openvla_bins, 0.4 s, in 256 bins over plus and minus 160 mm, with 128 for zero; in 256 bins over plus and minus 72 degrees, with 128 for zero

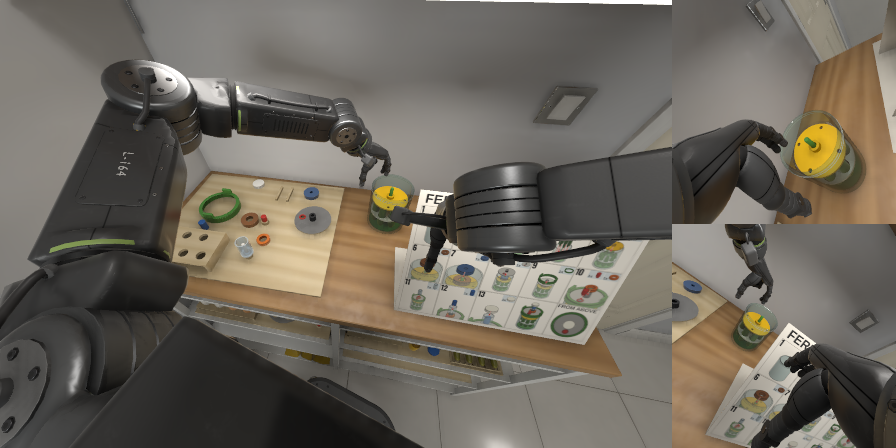R 169 33 389, 0 65 76, 41 -69 60, 81, tips 13 -10 103, 18 89 104, 3 90 105, -11 90 102, -24 88 86. L 103 -129 610, 2 61 79, -82 46 -34, 67, tips 12 0 105, 20 -79 106, 5 -79 106, -8 -33 55, -18 -33 50. Base. Head 24 49. Camera 1423, 0 -65 -76

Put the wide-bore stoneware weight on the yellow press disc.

128 128 128 128 128 128 255 128 128 128 128 128 128 128 128 128 128 128 128 128 128 128 57 131 128 127 127 128 241 128 128 128 128 128 128 128 128 128 128 128 128 128 128 128 128 128 128 128 128
